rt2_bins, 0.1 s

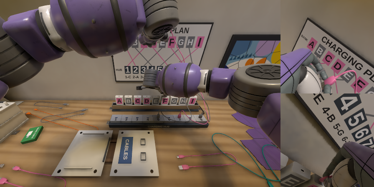R 699 -150 116, 12 -44 -89, 92 -29 26, 0, tips 10 43 122, 16 55 125, 6 45 63, -10 43 56. L 648 -80 402, 67 -61 -42, -67 -74 0, 4, tips 17 -33 106, 18 -59 107, 7 -45 63, -10 -43 56. Base. Head 0 33. Camera 199 0 440, 84 0 -54, 0 -100 0

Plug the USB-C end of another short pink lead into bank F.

0 128 128 127 127 125 122 254 128 128 128 128 128 128 128 128 128 128 128 128 128 128 128 128 128 128 255 128 128 128 128 128 128 128 128 128 128 128 128 128 128 128 128 128
